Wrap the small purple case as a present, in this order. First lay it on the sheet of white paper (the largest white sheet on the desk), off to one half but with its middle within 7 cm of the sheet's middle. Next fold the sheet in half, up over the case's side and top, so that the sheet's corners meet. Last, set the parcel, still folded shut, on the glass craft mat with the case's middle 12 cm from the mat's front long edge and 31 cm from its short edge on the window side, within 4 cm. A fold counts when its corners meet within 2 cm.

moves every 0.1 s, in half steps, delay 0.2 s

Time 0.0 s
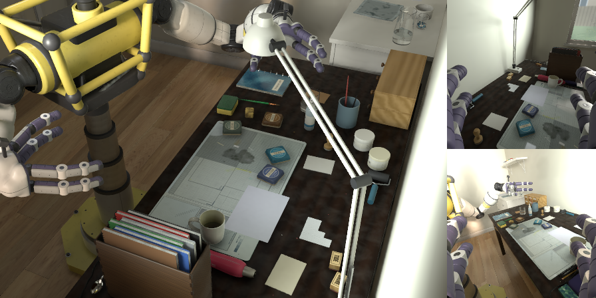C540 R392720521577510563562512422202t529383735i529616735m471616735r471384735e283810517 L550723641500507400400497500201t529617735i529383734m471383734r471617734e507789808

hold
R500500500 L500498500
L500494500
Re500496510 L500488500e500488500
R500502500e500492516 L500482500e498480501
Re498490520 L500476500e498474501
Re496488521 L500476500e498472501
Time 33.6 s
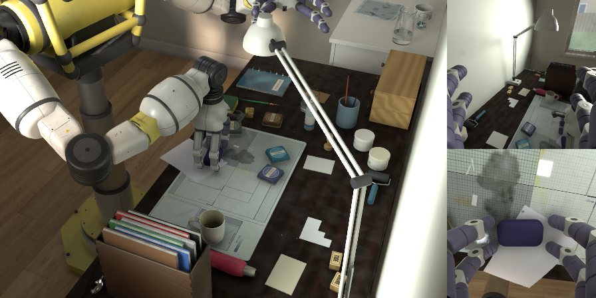C540 R484794602500600500476500403100t529438734i529563735m471562735r471437735e401729520 L550686641500507400400497500201t529617735i529383734m471383734r471617734e507751808

Rt500500501i500499500m500499500r500501500
Rt500505500i500494499m500494499r500506499
Ri500495500m500495500r500505500
Rt500501500i500498500m500498500r500501500
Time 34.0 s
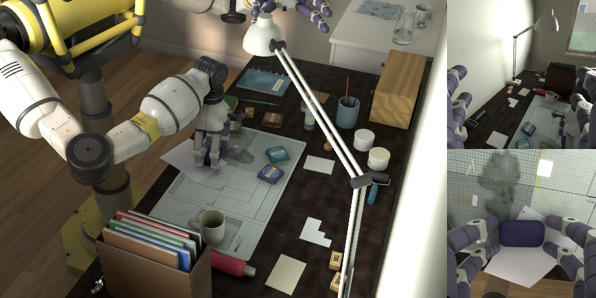C540 R484794602500600500476500403088t529443735i529557735m471556735r471443735e401729520 L550686641500507400400497500201t529617735i529383734m471383734r471617734e507751808

Rt500504499i500496499m500495499r500503499
Ri500496499r500503499
Rt500505499i500495499m500494499r500505499
Rr500504500
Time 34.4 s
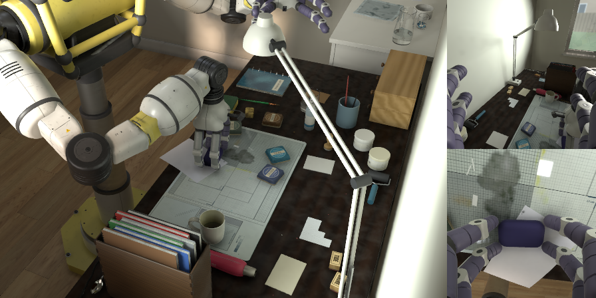C540 R484794602500600500476500403083t530445735i529553734m471554734r471447734e401729520 L550686641500507400400497500201t529617735i529383734m471383734r471617734e507751808

hold
Rr500503500
R498496497500502500500
R491492492500508500500
R482492484500514500500
R473496475500520500500
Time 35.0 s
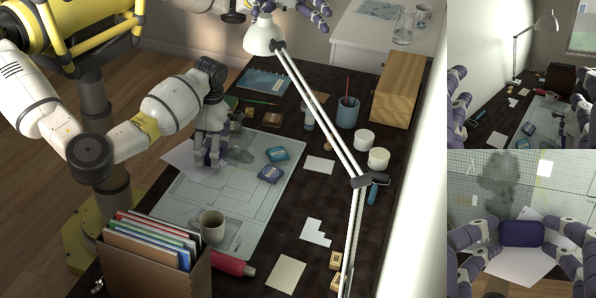C540 R483794602500600500474500403082t530445734i529553734m471554734r471448734e401729520 L550686641500507400400497500201t529617735i529383734m471383734r471617734e507751808

R468500472500524500500
R467500470500526500500
R472502477501522502500
R481506482500516503500
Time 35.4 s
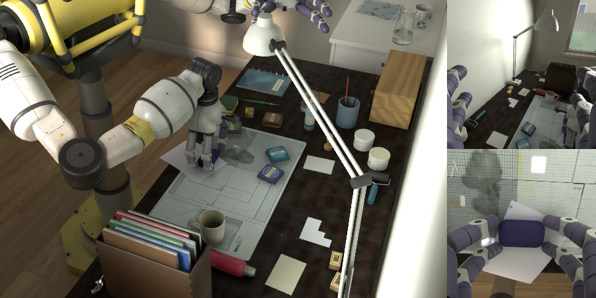C540 R477793596501600500459500409082t530445734i529553734m471554734r471448734e394732515 L550686641500507400400497500201t529617735i529383734m471383734r471617734e507751808

R489510489t500502500i500498500m500497500r500502500
R496506495498502501500t500499500i500499500m500499500r500501500
Rt500498500i500502500m500502500r500498500e502492499
Rt500498500i500502500m500502500r500498500
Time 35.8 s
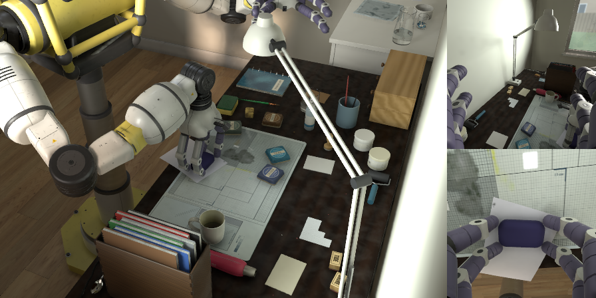C540 R474794594500600500452500412083t530445734i529553734m471554735r471448734e391734513 L550686641500507400400497500201t529617735i529383734m471383734r471617734e507751808

hold
hold
R500504500t500501500
R500512500
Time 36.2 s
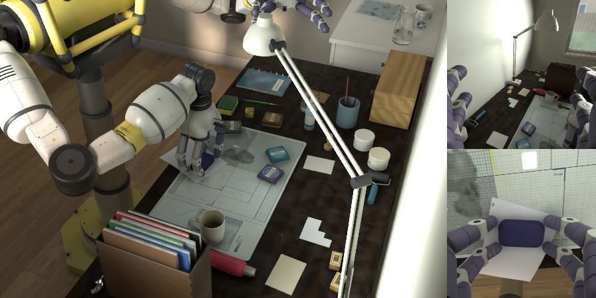C540 R474794594500600500452500412086t530443735i529555734m471556735r471446734e391733513 L550686641500507400400497500201t529617735i529383734m471383734r471617734e506751808

R500516500i500501500m500501500r500498500
hold
Rr500498500
Ri500501500r500497500
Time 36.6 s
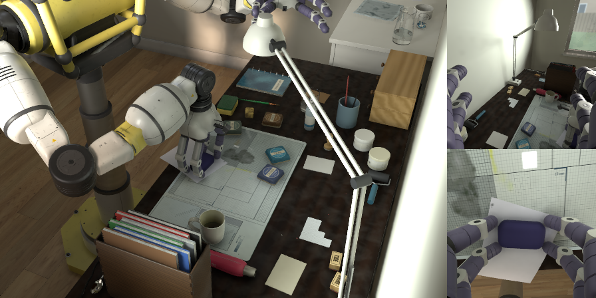C540 R474796594500600500452500412086t530444735i529555734m471556734r471446734e391733513 L550686641500507400400497500201t529617735i529383734m471383734r471617734e507751808

hold
R500506500500496500500i500502501
R500506500500490500500m500501501r500497501
R501506502500484500500t500499500i500502500m500502501r500497501
R500506503500480500500i500502500r500496501
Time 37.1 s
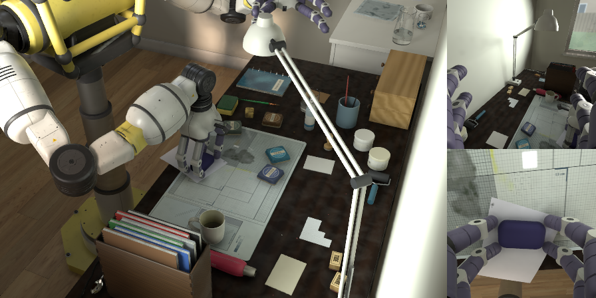C540 R474796594500600500456499410086t530444734i529555734m471556734r471445734e392733513 L550686641500507400400497500201t529617735i529383734m471383734r471617734e507751808

R501506504502478499500
R500506503502476499500m500502500
R501506502500478500500i500500501
R501508502500478500500i500499500
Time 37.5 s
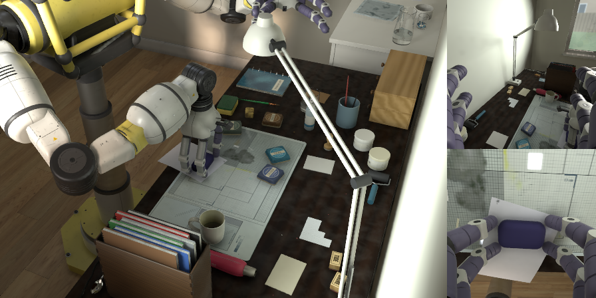C540 R475796594500600500468500405088t530443734i529557734m471556734r471444734e392732513 L550686641500507400400497500201t529617735i529383734m471383734r471617734e507751808

R501506504500478500500i500499500m500503500
R498506504500476500500i500501500m500501500r500497501
R500506503500476500500i500501500
R500506503500478500500e501490494
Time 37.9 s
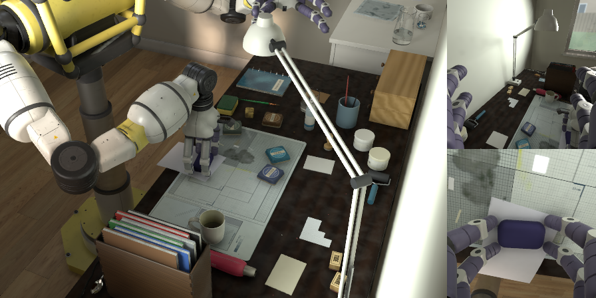C540 R475796595499600500484500401087t530443734i529556734m471557734r471443734e393730513 L550686641500507400400497500201t529617735i529383734m471383734r471617734e507751808

R500506503500480500500
R501506502500482500500r500498501
R498506501500488500500m500500501
hold
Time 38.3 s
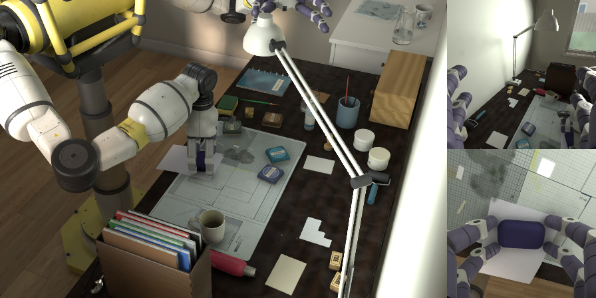C540 R475796596499600500498500400087t530443734i529556734m471557734r471443734e394728513 L550686641500507400400497500201t529617735i529383734m471383734r471617734e507751808

hold
R500508500
Rr500499500
R501508507i500499500
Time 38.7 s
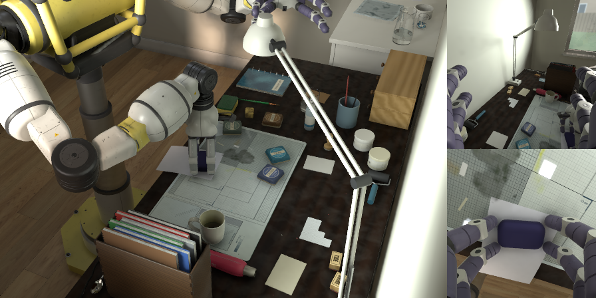C540 R475796596499600500500500400088t530443734i529556734m471557735r471443735e394728513 L550686641500507400400497500201t529617735i529383734m471383734r471617734e507751808

R506508518m500500499
R509508528i500499500
R512506531m500499500
R512506531
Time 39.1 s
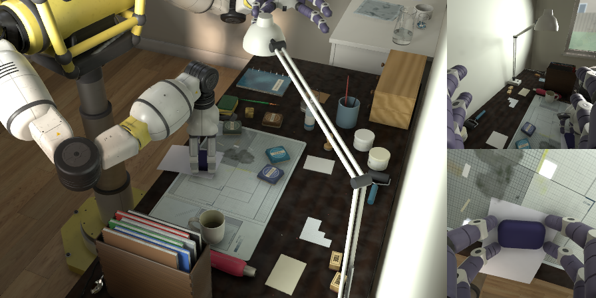C540 R477796599499600500500500400088t530443734i529557734m471557734r471444734e396728515 L550686641500507400400497500201t529617735i529383734m471383734r471617734e507751808

R512506529
R508506524
hold
Ri500498500
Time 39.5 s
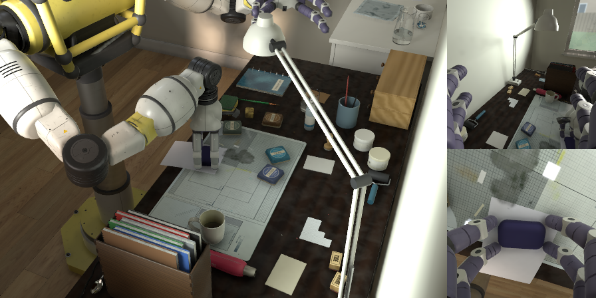C540 R479796604499600500500500400088t530443734i529557734m471557734r471444734e400729519 L550686641500507400400497500201t529617735i529383734m471383734r471617734e507751808

Rt500501500
hold
R500502500i500498500
R500494500502504499500
R500490500t500501500m500498500r500501500
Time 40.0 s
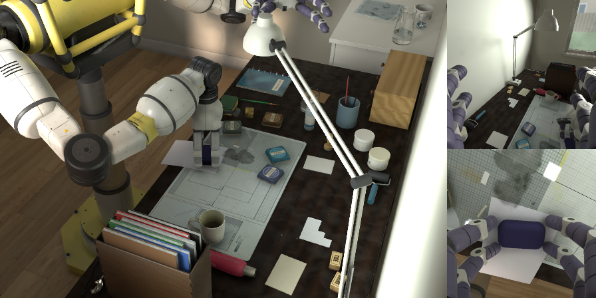C540 R479796605499600500500500400087t530444734i529556734m471556734r471443734e400729519 L550686641500507400400497500201t529617735i529383734m471383734r471617734e507751808

Rt500504500i500495500m500494500r500507500
Rt500501500i500499500m500499500r500501500
R500500500t500503500i500495500m500495500r500504500
Rt500503499m500495499r500503499
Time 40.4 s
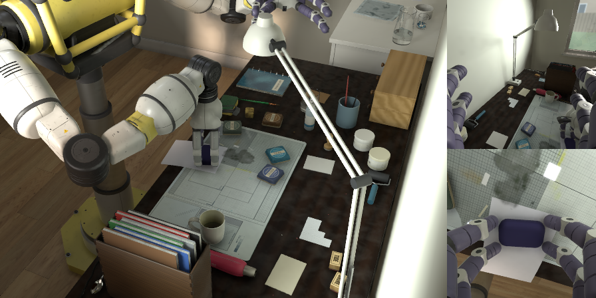C540 R479794605500600500498500400083t530445735i529553734m471554735r471446734e400729519 L550686641500507400400497500201t529617735i529383734m471383734r471617734e507751808

Rt500505499i500495499m500494499r500505499
hold
Ri500496500r500503500
hold
R502498499500504500500
R504496499500510500500e506492501
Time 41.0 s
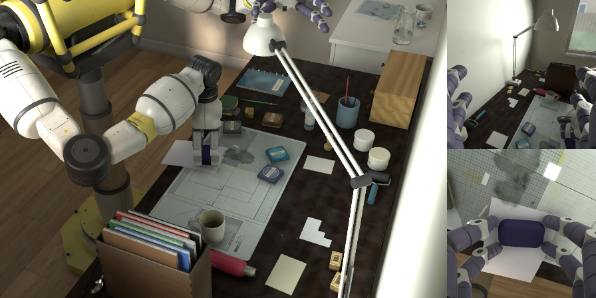C540 R479794605500600500498500400081t530445734i529552734m471553734r471447734e400729519 L550686641500507400400497500201t529617735i529383734m471383734r471617734e507751808

R509496498500516500500
R510496497500522500500
R510500497500524500500
R508504497499518498500
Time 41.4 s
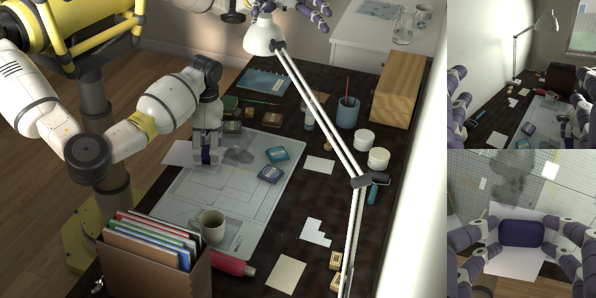C540 R480794604500600500488500401081t530445734i529552734m471553734r471447734e401728519 L550686641500507400400497500201t529617735i529383734m471383734r471617734e507751808

R506506498499510498500t500502500i500498500m500497500r500502500
Rt499500500i500499500m500499500r500501500
Rt500498500i500502500m500502500r500498500
Rt500496500i500504500m500504500r500496500
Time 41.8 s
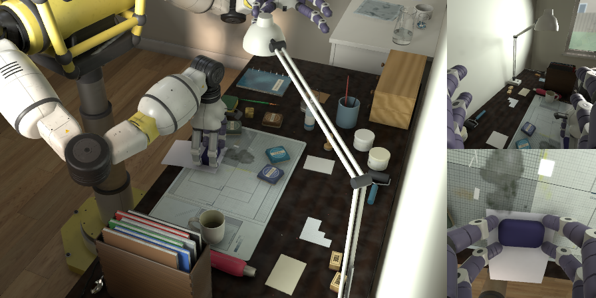C540 R482794604500600500479500402082t529445734i529552735m471554735r471447734e401730520 L550686641500507400400497500201t529617735i529383734m471383734r471617734e507751808

hold
Rt500499500i500504500m500503500r500496500
Ri500503500
hold
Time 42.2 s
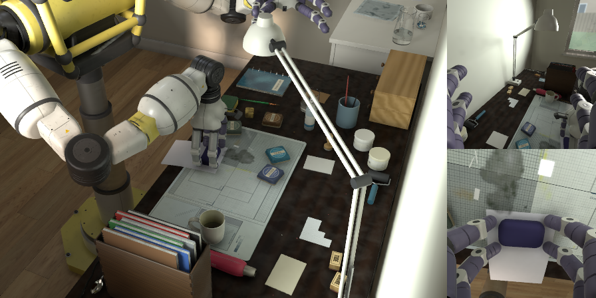C540 R482794604500600500479500402090t530442734i529558735m471558735r471442734e401730520 L550686641500507400400497500201t529617735i529383734m471383734r471617734e507751808

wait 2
R500476500
R496454501500498500500t500506500i500494500m500494500r500506500
R482446506501490494500t500512500i500488500m500488500r500512500
R462462510500480490500t500512500i500488500m500488500r500512500
R446480512500472484500t500512500i500488500m500488500r500512500
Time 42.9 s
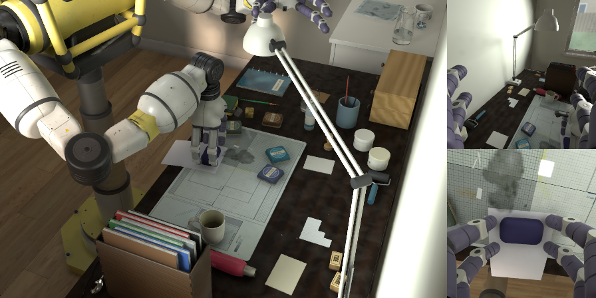C540 R481788604501600500480500402084t530445734i529555735m471555735r471445734e401727518 L550686641500507400400497500201t529617735i529383734m471383734r471617734e507751808

R440492514501468482500t500501500i500499500m500499500r500501500
R437500516502468483500t500507499i500489498m500488498r500511498e448504457
R438498515502468483500t500505500i500495500m500495500r500504500
R438498515503466485500t500504500
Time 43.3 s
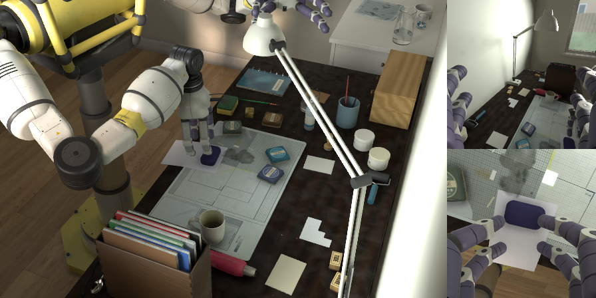C540 R471784607514599502500502400063t530456734i529544735m471544735r471456734e392728510 L550686641500507400400497500201t529617735i529383734m471383734r471617734e507751808

R435500515503466485500t500504499i500494499m500494499r500506499
R437502514503468485500t500515495i500478493m500477493r500523493
R440502514503468485500t500504499i500495499m500494499r500505499
R441506513506466485500t500496502i500507502m500507502r500494502
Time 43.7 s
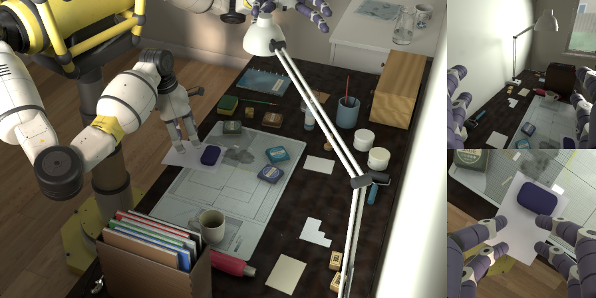C540 R458784610526596507524501403046t530463733i529535733m471535734r471464733e379730502 L550686641500507400400497500201t529617735i529383734m471383734r471617734e507751808

R443512514509466488500
R440516514510464490500r500493502e414508461
R443516514510464490500e413504464
R444520513511464491500e407504466
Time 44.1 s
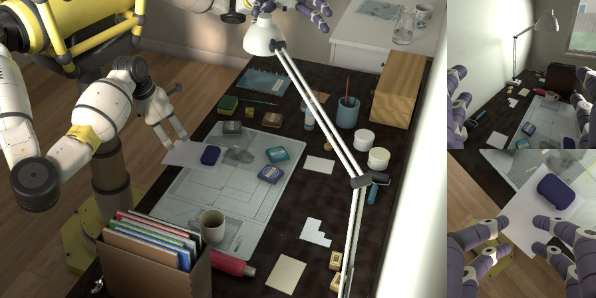C540 R446785614534592518547500412048t530463734i529536734m471536734r471464734e364732495 L550686641500507400400497500201t529617735i529383734m471383734r471617734e507751808

R441520513511464491500e404504471
R443522512511466489500e401500474
R444528513513468487500e393506477
R451548513518480484500
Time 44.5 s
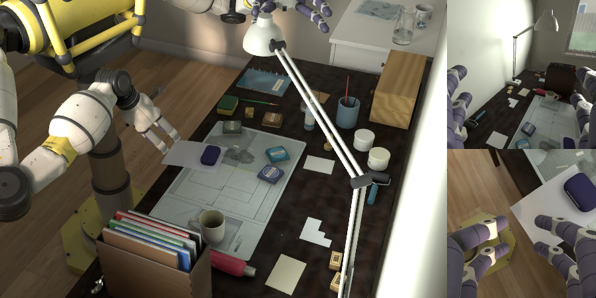C540 R435788617535588532568500427049t530463734i529538734m471537734r471463734e345733488 L550686641500507400400497500201t529617735i529383734m471383734r471617734e507751808

R463568508524496479500
R471578508526510477500e338538507
R478572504524516479500
R487558503519522482500
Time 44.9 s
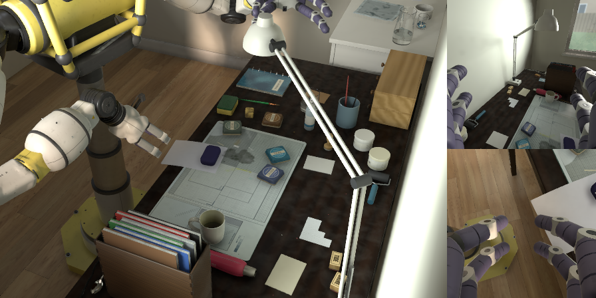C540 R426798620541579546576499434049t530463734i529538734m471537734r471463734e318740487 L550686641500507400400497500201t529617735i529383734m471383734r471617734e507751808

R491544502513526485500
R497532502509528485500
R500530503507530487500
R503528500507532487500
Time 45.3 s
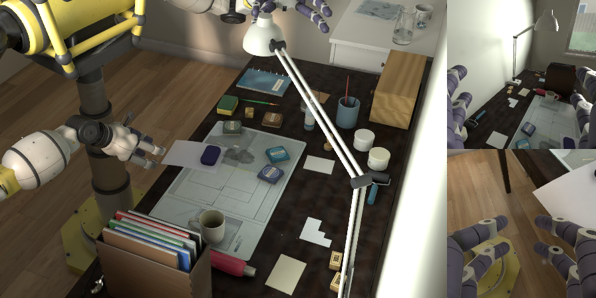C540 R424809621559566547563499423049t530463734i529538734m471537734r471463734e296749494 L550686641500507400400497500201t529617735i529383734m471383734r471617734e507751808

R501528502507534487500e426562568
R502530503507536487500e436562570
R508528504506538488500e440568582
R510524503504536489500e441572594
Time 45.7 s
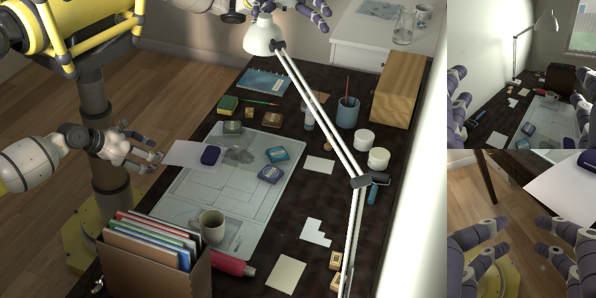C540 R426814621573558536545499411049t530463734i529538734m471537734r471463734e282761506 L550686641500507400400497500201t529617735i529383734m471383734r471617734e507751808

R519518498504538492500e454578604
R531512494501540494500e478586608
R539504492499542498500e500588614
R539502492499542498500e511584615
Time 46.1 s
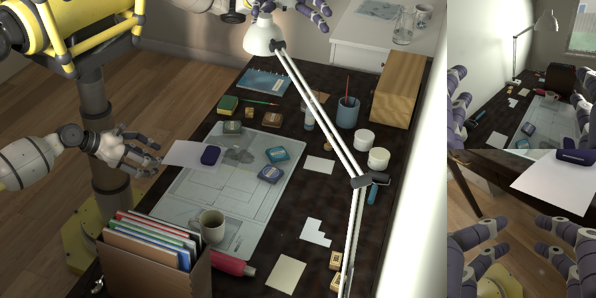C540 R430817620583553518521501402049t530463734i529538734m471537734r471462734e274775524 L550686641500507400400497500201t529617735i529383734m471383734r471617734e507751808

R533502494500536500500e516570605
R526502495500528500500
R516500495498518501500
hold
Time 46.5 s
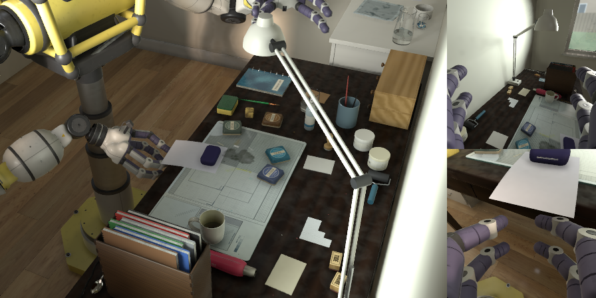C540 R437817618585553499499501400049t530463734i529538734m471537734r471462734e277789543 L550686641500507400400497500201t529617735i529383734m471383734r471617734e507751808

hold
hold
hold
R504478499501506502500
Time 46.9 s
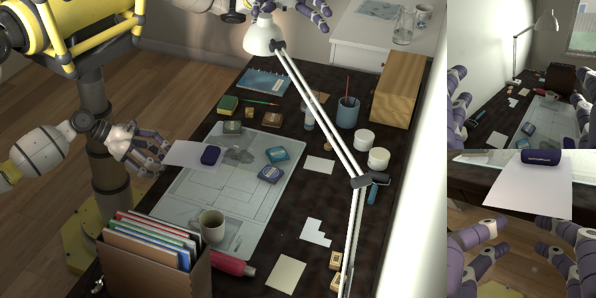C540 R437817618584554496495500400049t530463734i529538734m471537734r471462734e277791546 L550686641500507400400497500201t529617735i529383734m471383734r471617734e507751808

R507454499501510504500e529526533
R511436501499514508500e551538549
R516434498500516513500e572544563
R528436493502518519500e605552576
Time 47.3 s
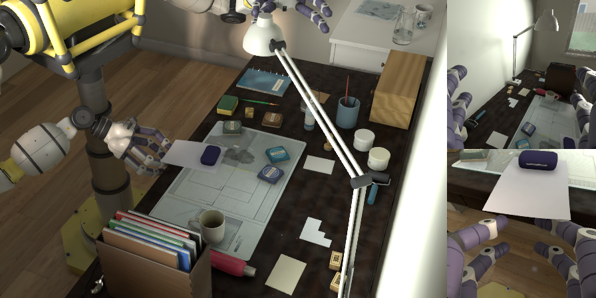C540 R438811618583555492491500400049t530463734i529538734m471537734r471462734e282795552 L550686641500507400400497500201t529617735i529383734m471383734r471617734e507751808

R540442489505518526500e650550568
R550450486506514533500e680540562
R555456485506510536500e689524563
R559462484507504538500e682510561
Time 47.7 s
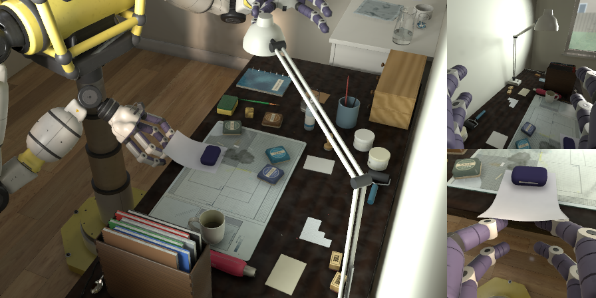C540 R443800616574566485480501402049t530463734i529538734m471537734r471462734e307803564 L550686641500507400400497500201t529617735i529383734m471383734r471617734e507751808

R556472484507500535500e663496550
R550480483505500526500m500501501e631488525
R547486486501498514500m500503502e593480489
R535496493502498509500m500504502e575466437
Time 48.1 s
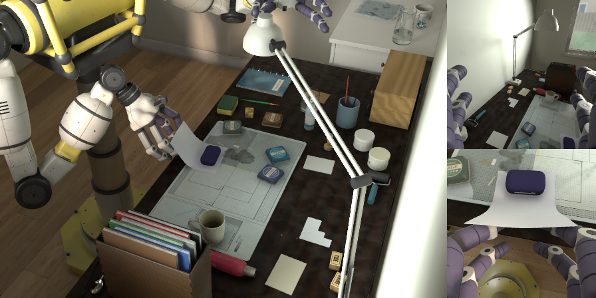C540 R453794613555583488478501402049t530463734i529538734m471535733r471462734e339803573 L549686641500507400400497500201t529617735i529383734m471383734r471617734e507751808

R528496493501500507500e579444393
R531496488502502509500e586426372
R535496486504502512500m500500499e582424390
R536494484507502512500m500500499e578428414
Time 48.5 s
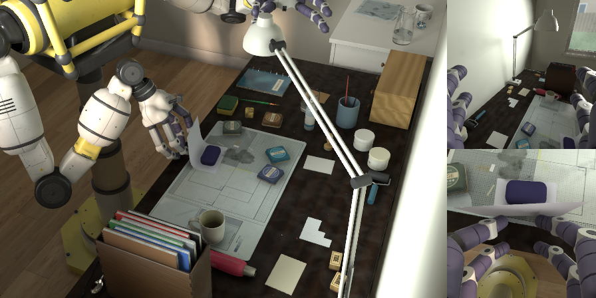C540 R460793611547587488477499403049t530463734i529538734m471538735r471462734e355794556 L550686641500507400400497500201t529617735i529383734m471383734r471617734e507751808

R540492486508504514500m500499500e575428431
R547488486508506517500e582418436
R549486485510506523500e587410442
R547486486511504527500e584412455
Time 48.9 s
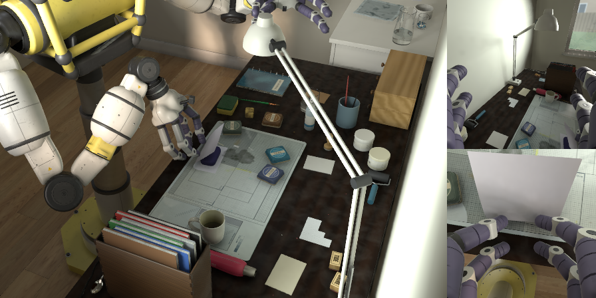C540 R468792608539591488473499404049t530463734i529538734m471538734r471462734e373778541 L550686641500507400400497500201t529617735i529383734m471383734r471617734e507751808

R546484484512504531500e581412464
R549484485513504533500e573418476
R543486487514504527500e557438488
R541490488510502520500e544448491
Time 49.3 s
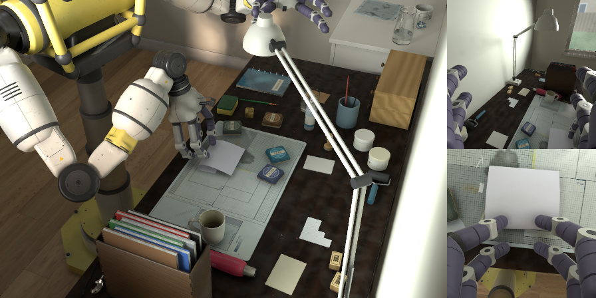C540 R476790605521597491470498405049t530463734i529538734m471537735r471462734e390760535 L550686641500507400400497500201t529617735i529383734m471383734r471617734e507751808

R539496488507500512500e533450484
R537496489505500506500e527444476
R536496487504500505500e522442473
R536496487504500505500e520442474
